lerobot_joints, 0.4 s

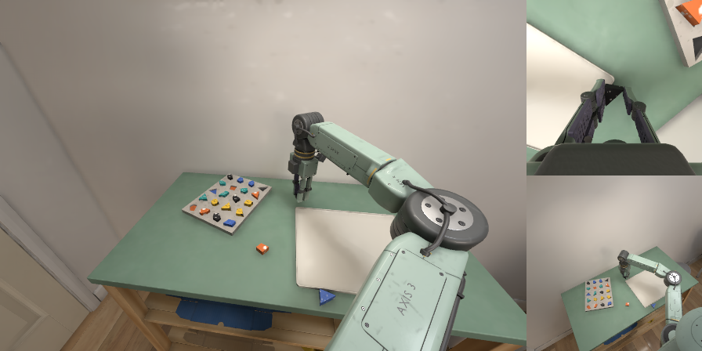R joints 47 106 -85 81 -75 98 93, 795 -56 71, -1 0 -100, 85 53 -1, 29. Torso joints 582. Base. Camera 245 10 492, 84 10 -54, 11 -99 0
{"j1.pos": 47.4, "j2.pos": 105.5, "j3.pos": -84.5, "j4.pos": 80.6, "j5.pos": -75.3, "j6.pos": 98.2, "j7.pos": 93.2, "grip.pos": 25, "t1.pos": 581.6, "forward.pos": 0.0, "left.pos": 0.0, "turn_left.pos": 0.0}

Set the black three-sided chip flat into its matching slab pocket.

{"j1.pos": 31.3, "j2.pos": 104.9, "j3.pos": -86.9, "j4.pos": 66.2, "j5.pos": -77.6, "j6.pos": 98.8, "j7.pos": 79.0, "grip.pos": 20, "t1.pos": 581.6, "forward.pos": 0.1, "left.pos": -0.1, "turn_left.pos": 0.0}
